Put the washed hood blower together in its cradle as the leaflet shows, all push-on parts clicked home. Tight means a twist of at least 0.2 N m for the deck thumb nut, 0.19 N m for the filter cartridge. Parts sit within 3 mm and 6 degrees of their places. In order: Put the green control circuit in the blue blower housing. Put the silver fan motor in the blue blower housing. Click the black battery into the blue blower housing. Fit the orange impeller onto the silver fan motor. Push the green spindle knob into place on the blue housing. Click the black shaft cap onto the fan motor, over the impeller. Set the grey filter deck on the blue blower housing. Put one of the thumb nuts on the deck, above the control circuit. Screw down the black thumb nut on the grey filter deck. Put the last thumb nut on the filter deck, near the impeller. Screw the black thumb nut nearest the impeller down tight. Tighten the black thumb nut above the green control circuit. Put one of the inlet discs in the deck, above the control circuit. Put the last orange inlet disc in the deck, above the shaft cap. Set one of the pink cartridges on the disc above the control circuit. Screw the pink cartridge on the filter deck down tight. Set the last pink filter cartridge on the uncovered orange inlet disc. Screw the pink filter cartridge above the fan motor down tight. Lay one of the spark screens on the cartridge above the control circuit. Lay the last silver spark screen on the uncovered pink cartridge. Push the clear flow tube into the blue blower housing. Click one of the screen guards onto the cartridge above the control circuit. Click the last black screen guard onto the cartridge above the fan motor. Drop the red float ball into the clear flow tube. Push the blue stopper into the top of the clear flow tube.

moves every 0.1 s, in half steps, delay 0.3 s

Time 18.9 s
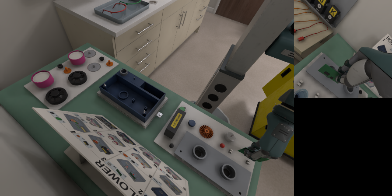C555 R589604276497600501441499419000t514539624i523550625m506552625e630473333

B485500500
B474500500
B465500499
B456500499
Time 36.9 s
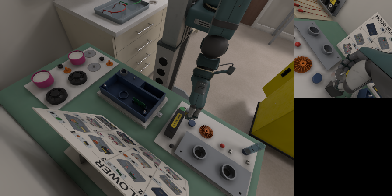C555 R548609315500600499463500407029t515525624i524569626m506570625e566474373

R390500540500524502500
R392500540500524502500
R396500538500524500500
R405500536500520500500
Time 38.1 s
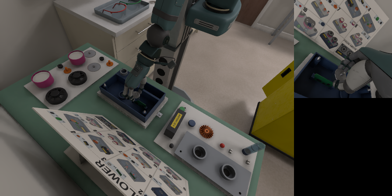C555 R497612334501600500428500431029t515526624i524569626m506570625e542480383

B500500498
B500500488
B500500472
B500500458
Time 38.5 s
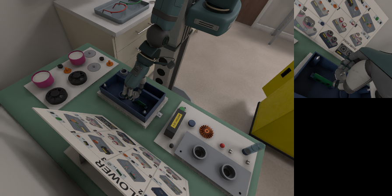C555 R497612334500600500428500430029t515526624i524569626m506570625e542480383

B500500453
R500500500 B500500459
B500500476
hold
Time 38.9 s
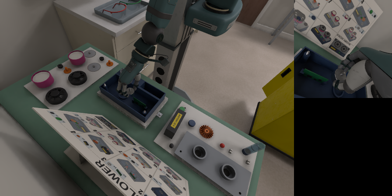C555 R488612342500600500422500437029t515526624i524569626m506570625e536480387

R502498500500500500500
hold
hold
hold
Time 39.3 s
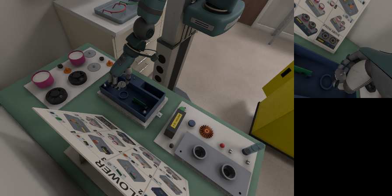C555 R482612347500600500418500442029t515526624i524569626m506570625e534480389

R502514500
R502526500
R502530500
R502530500
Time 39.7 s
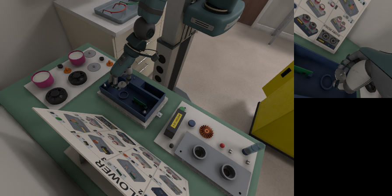C555 R482612347500600500418500442029t515526624i524569626m506570625e534480389

R502524500
R500516500
R500506500
R500502500
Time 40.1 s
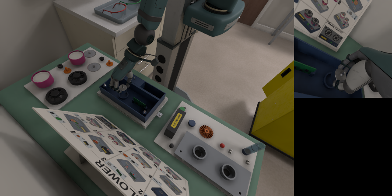C555 R483618347500600500419500442029t515526624i524569626m506570625e531484387

hold
hold
hold
R500500500498504498500
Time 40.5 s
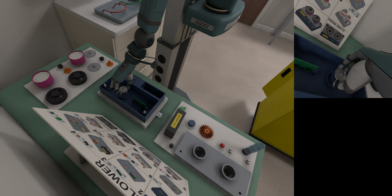C555 R483621347500600500419500442029t515526624i524569626m506570625e530486386

R498502500498506496500
R498506500
R498508502500502498500
R500510502
R500510500
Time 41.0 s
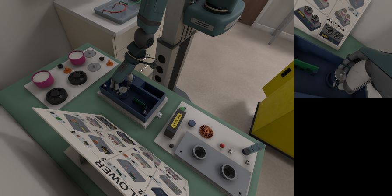C555 R482621347502600499417501444029t515526624i524569626m506570625e530487386

R500510500
R500510500
R500510500
R500510500
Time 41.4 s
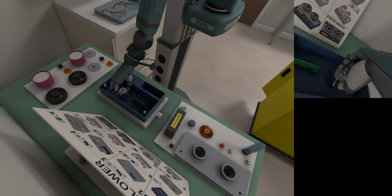C555 R482623347503600499417502445029t515526624i524569626m506570625e529489385

R500510500
R500508500i499493498m500495499
R500508500
R502508500
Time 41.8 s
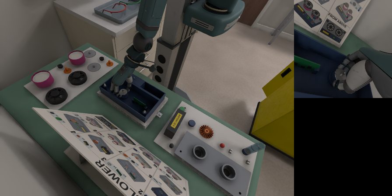C555 R482626347503600499417502445029t515526624i524569626m506570625e528490385

hold
hold
R500500500
hold
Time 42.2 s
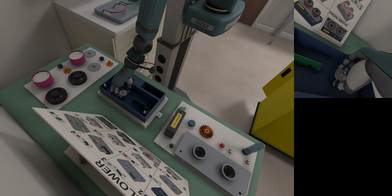C555 R482627347502600499417501445029t515526624i523569625m506570625e527492384

hold
hold
R500500500
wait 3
Rt501509498i499495499m500496499
Rt500503500i500498500m500499500
Rt500499500i500501500m500501500
Rt500497500i500503500m500503500
Rt500496500i500505500m500506500
Rm500505500
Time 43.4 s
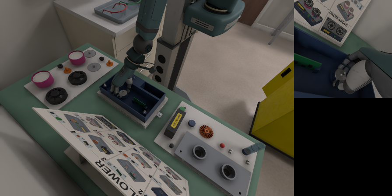C555 R482627347502600499417501445030t515525624i523569625m506570625e527491384

Ri500502500
Rt500498500m500501500
Rm500499500
hold
